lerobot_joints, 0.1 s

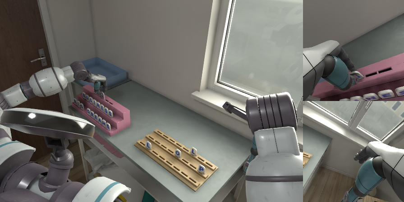R joints 110 107 -20 119 95 -108 43, 379 -579 1248, 1 0 -100, 87 -50 1, 119, tips 21 -14 152, 30 130 154, 6 130 155. L joints 128 62 -81 98 71 -63 32, 862 345 979, 11 -1 -99, -98 14 -11, 0, tips 21 -44 152, 25 -70 154, 9 -56 79. Torso joints 280. Camera -183 -473 1738, 77 34 -53, 41 -91 1
{"right_j1.pos": 110.2, "right_j2.pos": 107.4, "right_j3.pos": -20.2, "right_j4.pos": 118.9, "right_j5.pos": 95.4, "right_j6.pos": -107.8, "right_j7.pos": 42.5, "right_grip.pos": 100, "right_thumb_x.pos": 21.4, "right_thumb_y.pos": -13.6, "right_thumb_z.pos": 151.9, "right_index_x.pos": 29.9, "right_index_y.pos": 129.6, "right_index_z.pos": 153.6, "right_middle_x.pos": 5.8, "right_middle_y.pos": 130.3, "right_middle_z.pos": 154.5, "left_j1.pos": 128.0, "left_j2.pos": 61.5, "left_j3.pos": -80.5, "left_j4.pos": 97.8, "left_j5.pos": 70.9, "left_j6.pos": -62.9, "left_j7.pos": 31.5, "left_grip.pos": 0, "left_thumb_x.pos": 21.3, "left_thumb_y.pos": -43.9, "left_thumb_z.pos": 152.2, "left_index_x.pos": 24.9, "left_index_y.pos": -70.5, "left_index_z.pos": 154.3, "left_middle_x.pos": 8.9, "left_middle_y.pos": -56.1, "left_middle_z.pos": 78.8, "t1.pos": 280.3}

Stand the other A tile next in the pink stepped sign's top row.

{"right_j1.pos": 110.3, "right_j2.pos": 107.4, "right_j3.pos": -20.3, "right_j4.pos": 118.9, "right_j5.pos": 95.4, "right_j6.pos": -107.7, "right_j7.pos": 42.5, "right_grip.pos": 100, "right_thumb_x.pos": 21.2, "right_thumb_y.pos": -13.5, "right_thumb_z.pos": 151.9, "right_index_x.pos": 30.0, "right_index_y.pos": 129.5, "right_index_z.pos": 153.6, "right_middle_x.pos": 5.7, "right_middle_y.pos": 130.2, "right_middle_z.pos": 154.5, "left_j1.pos": 128.4, "left_j2.pos": 61.3, "left_j3.pos": -80.3, "left_j4.pos": 97.6, "left_j5.pos": 71.2, "left_j6.pos": -63.4, "left_j7.pos": 31.3, "left_grip.pos": 3, "left_thumb_x.pos": 21.4, "left_thumb_y.pos": -40.9, "left_thumb_z.pos": 152.6, "left_index_x.pos": 24.1, "left_index_y.pos": -74.7, "left_index_z.pos": 154.3, "left_middle_x.pos": 8.9, "left_middle_y.pos": -55.1, "left_middle_z.pos": 80.8, "t1.pos": 280.3}
